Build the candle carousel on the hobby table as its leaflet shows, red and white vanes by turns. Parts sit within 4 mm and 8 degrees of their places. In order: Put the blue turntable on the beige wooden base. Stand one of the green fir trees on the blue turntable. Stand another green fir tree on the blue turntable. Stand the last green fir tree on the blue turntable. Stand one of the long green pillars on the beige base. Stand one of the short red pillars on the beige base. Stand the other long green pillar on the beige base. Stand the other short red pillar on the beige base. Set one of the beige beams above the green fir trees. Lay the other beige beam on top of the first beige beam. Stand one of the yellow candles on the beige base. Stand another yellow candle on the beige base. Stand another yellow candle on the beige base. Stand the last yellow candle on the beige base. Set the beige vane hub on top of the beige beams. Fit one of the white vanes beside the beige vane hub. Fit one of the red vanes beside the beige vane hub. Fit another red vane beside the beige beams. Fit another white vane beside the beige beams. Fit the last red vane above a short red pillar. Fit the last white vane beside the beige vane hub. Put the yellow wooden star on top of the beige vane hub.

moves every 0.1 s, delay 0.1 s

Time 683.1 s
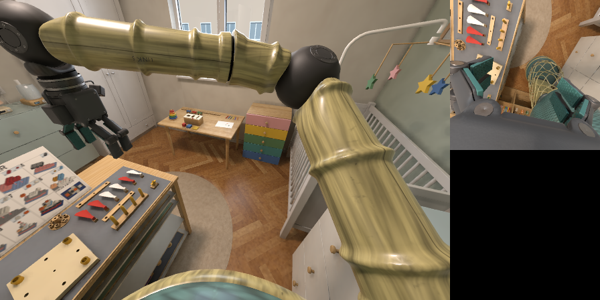C538 R418563324501600500596499472112e537523329

B500500521
R498500498 B501500528
B501500535
R500500501 B500500543
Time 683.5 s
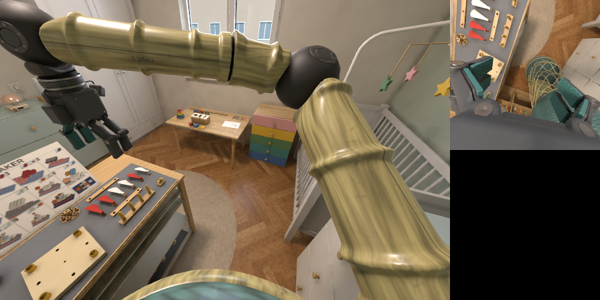C538 R418563324501600500596499472112e537523329

B500500549
R498500498 B500500555
B500500561
B500500566
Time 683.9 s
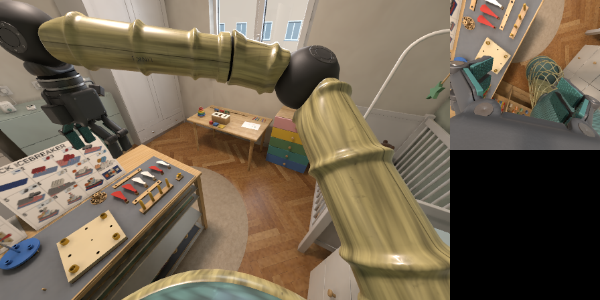C538 R418563324501600500596499472112e537523329

B500500570
B500500574
B500500577
B500500580
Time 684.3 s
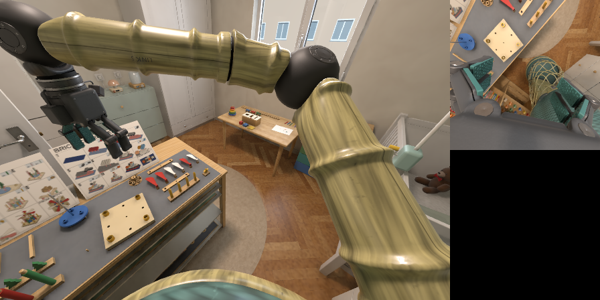C538 R417563323501600500596499472112e537522329

R499500499 B500500582
R499500499 B500500583
B500500584
B500500584
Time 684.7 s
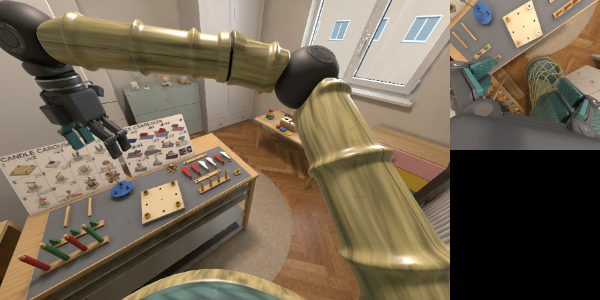C538 R417564323501600500596499472112e536522329

B500500583
B500500581
B500500579
B500500576
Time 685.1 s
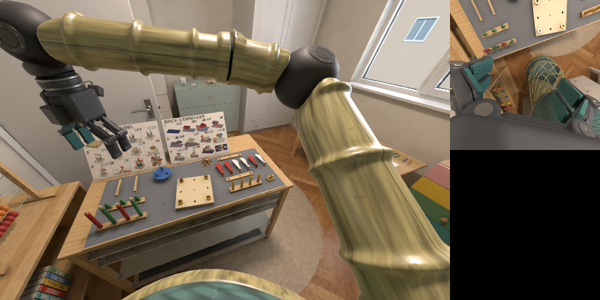C538 R417564323501600500596499472112e536522329

B500500572
B500500568
B500500564
B500500559
